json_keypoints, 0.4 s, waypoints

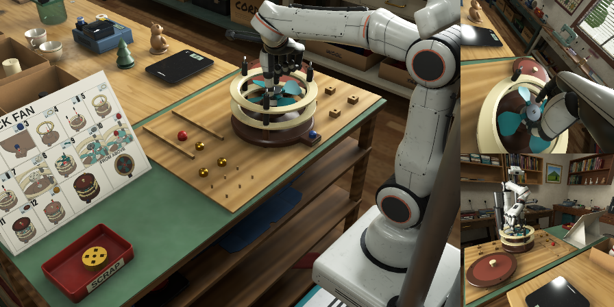R 563 -100 147, 1 0 -100, 46 -89 0, 34, tips 21 28 176, 22 105 178, 9 62 105, -14 58 92, -31 56 81. Base. Camera -240 860 883, 56 -54 -62, -71 -70 -3
{"arm": {"points": [562.7, -99.7, 266.7, 551.0, -75.8, 146.6, 575.8, -123.9, 146.8], "thumb": [21.3, 27.8, 176.1], "index": [21.6, 104.9, 177.8], "middle": [8.8, 61.6, 104.7], "ring": [-14.2, 57.7, 91.7], "little": [-30.6, 56.0, 81.4]}, "base": [0.0, 0.0, 0.000]}

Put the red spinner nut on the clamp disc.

{"arm": {"points": [561.6, -99.3, 357.5, 549.9, -75.7, 237.4, 574.6, -123.4, 237.6], "thumb": [20.8, 28.0, 176.1], "index": [21.6, 104.6, 177.8], "middle": [8.8, 61.7, 105.1], "ring": [-14.2, 56.7, 94.1], "little": [-30.4, 56.0, 84.1]}}
